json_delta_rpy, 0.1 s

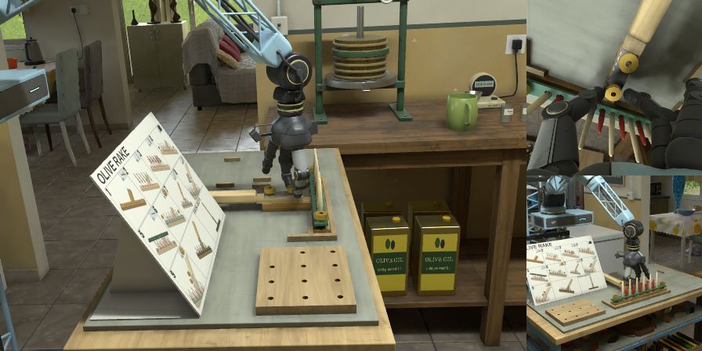R 818 47 74, 0 0 -100, -36 93 0, 31, tips 0 -28 175, 30 117 164, 0 26 178, -30 118 163. Base. Camera 835 -1228 565, -6 94 -34, 100 5 -5

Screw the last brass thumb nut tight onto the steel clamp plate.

{"arm": {"grip": 0.21, "thumb": {"thumb_x": 0.0, "thumb_y": -1.4, "thumb_z": -0.1}, "index": {"index_x": 0.0, "index_y": 0.6, "index_z": -1.0}, "middle": {"middle_x": 0.0, "middle_y": 1.3, "middle_z": 0.3}}}
